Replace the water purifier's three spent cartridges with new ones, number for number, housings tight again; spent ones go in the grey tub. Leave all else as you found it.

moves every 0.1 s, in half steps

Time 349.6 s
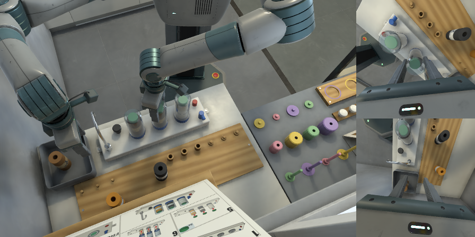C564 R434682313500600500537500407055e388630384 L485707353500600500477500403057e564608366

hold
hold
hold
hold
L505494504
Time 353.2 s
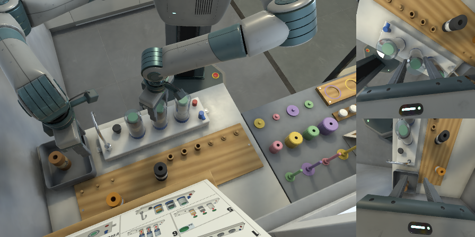C564 R434682314500600500537500407055e388629384 L485707353499600500461499408057e565609365

L504490501500438497500
L503490502
L503492502
hold
hold
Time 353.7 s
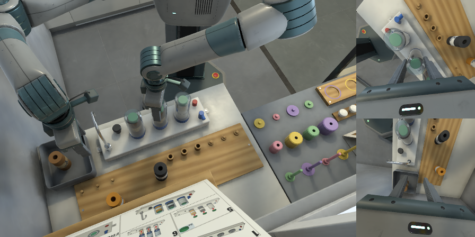C564 R434682313500600500537500407055e388629384 L485706353500600500487500401057e563606367

L503496502500500500500
hold
L503492502
L503468502
L503438502
L502406501
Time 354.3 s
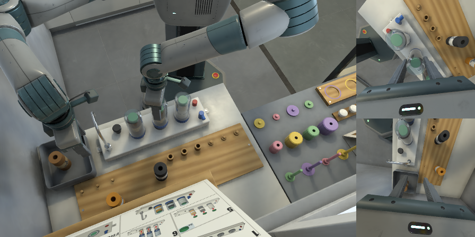C564 R434682313500600500537500407055e388629384 L486703353500600500487500401057e564604368

L500386503
L502374501
L505372504
L520376510
R506498505 L539386518
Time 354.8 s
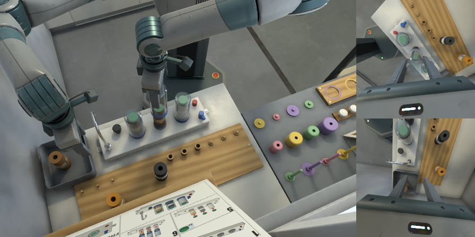C564 R434682314500600500537500407055e388629384 L486680353500600500487500401057e567594374

R527500521 L575418530
R552504540 L605450540
R582510560 L626478549
R601514575 L635490553
R614520585e513498490 L636496556501502498500
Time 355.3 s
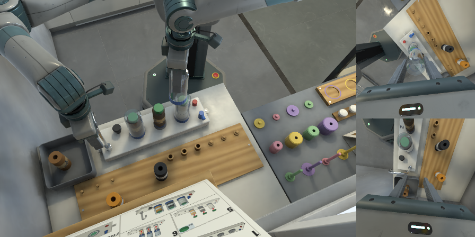C564 R444683321499600500537500407055e388630384 L504669360499600499487499401057e587586380

R616524589e518496486 L636500556
R616526592501500498500e525496481 L637500555
R616528592e532498474 L637502555501502498500
R619528591e542498469 L638504553
R619530591 L635504553
